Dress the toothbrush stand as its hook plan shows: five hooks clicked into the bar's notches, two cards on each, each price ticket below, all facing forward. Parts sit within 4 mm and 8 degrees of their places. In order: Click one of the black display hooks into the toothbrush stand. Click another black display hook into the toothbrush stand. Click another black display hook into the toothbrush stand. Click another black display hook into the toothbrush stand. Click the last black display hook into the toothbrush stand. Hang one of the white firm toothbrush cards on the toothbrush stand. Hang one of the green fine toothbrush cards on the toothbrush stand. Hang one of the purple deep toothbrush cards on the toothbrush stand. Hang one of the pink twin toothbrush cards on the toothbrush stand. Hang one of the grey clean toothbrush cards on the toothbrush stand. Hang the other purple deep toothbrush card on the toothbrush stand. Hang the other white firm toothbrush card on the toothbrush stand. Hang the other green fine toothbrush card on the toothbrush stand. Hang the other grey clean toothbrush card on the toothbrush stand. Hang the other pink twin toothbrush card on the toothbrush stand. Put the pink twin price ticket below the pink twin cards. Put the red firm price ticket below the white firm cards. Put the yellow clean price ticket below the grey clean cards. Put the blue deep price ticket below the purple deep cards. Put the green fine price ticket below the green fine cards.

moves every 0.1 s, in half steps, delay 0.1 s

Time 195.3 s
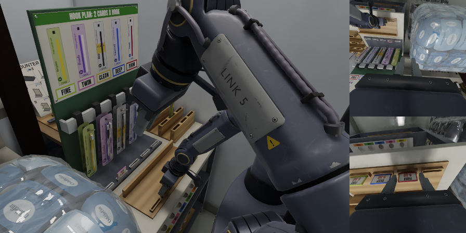C532 R503672389474595515450500413061e558551360 L488561333465592520450500414017e544544261

hold
hold
hold
hold
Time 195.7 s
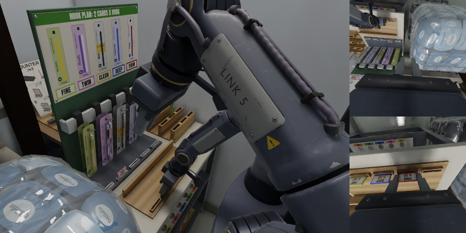C532 R503672389474595515450500413049e558551360 L488561333465592520450500414017e544544261

R502490500
R502472500500500500504
R501448508
R498426518
R494428544e533474513
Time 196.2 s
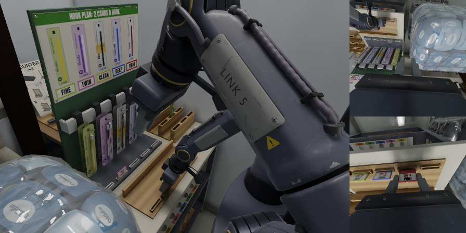C532 R503667389474595515450500413049e562549359 L488562333465592520450500414017e544544261

R486454577
R482482603
R479494610
R481496613
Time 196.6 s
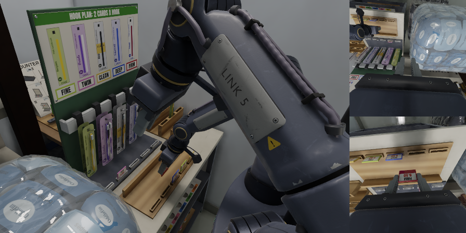C532 R500656403474595515450500413049e563545368 L488561333465592520450500414017e544544261

R481496611
R481496611502500502500
R481494613
R481494609
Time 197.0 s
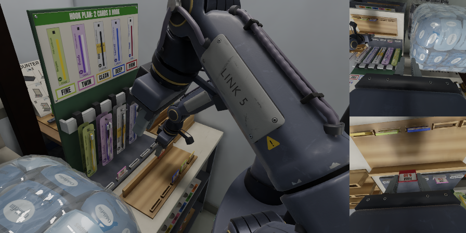C532 R495656427474595515450500413049e555544385 L488561333465592520450500414017e544544261

R481494611e473520570
R480506601e469526565
R478526582e464534559
R480540556e465536547
